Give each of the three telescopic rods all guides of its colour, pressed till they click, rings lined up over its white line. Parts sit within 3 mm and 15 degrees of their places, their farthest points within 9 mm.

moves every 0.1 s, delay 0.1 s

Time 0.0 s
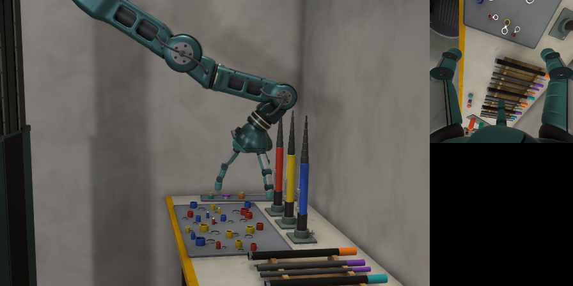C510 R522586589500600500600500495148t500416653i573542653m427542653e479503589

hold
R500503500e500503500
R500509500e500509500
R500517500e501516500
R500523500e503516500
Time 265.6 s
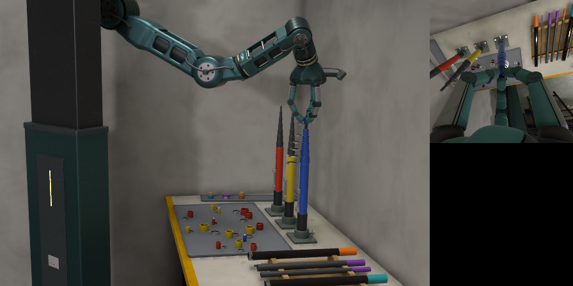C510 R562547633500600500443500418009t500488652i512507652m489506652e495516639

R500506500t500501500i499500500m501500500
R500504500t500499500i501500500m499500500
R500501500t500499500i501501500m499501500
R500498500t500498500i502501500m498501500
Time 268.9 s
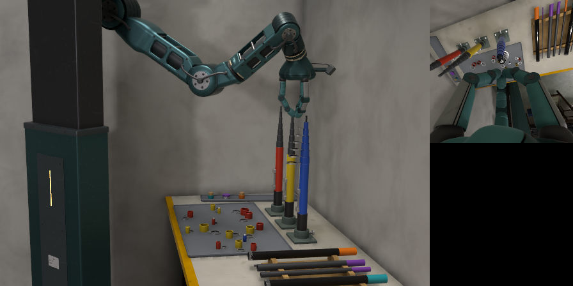C510 R552545633501600503439503420002t500490652i510506651m494504651e489524638

R469561492501513500500i505503501m493504501
R473563492500513500500
R473563491499514501500
R473563492499514501500
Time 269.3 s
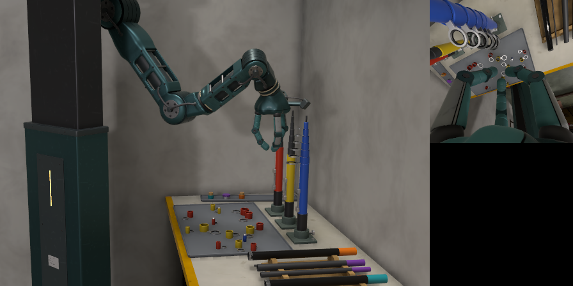C510 R537570630503600504426505433017t500483652i515509652m486508652e469544642

R475563492499513501500
R478564492498512502500
R481563492498511502500
R484556494498509501500
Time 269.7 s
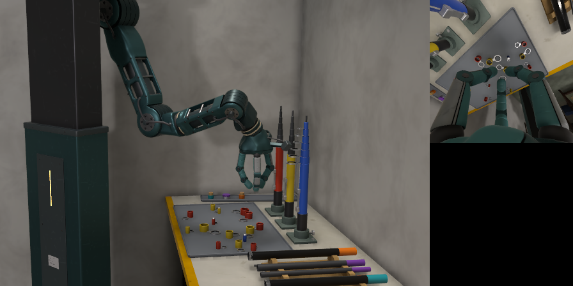C510 R526598626502600502414502450018t500482652i515509652m485508652e454553648

R487547496498507501500
R492534498
R497522499
R500512500
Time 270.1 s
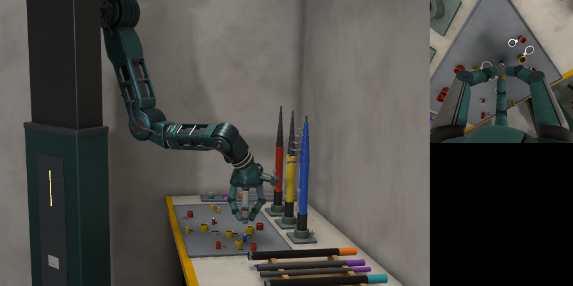C510 R520619624500600500409500459018t500482652i515509652m485509652e448556651

R501506500
hold
hold
hold
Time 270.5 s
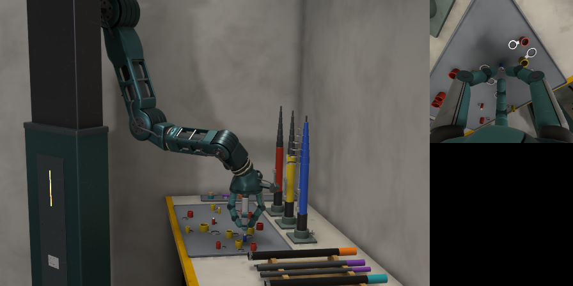C510 R521622624500600500409500459018t500482652i515509652m485509652e448556651

R500504500500501500500
R500508500
R500514501500501500500
R500518501t500502500i498499500m502499500
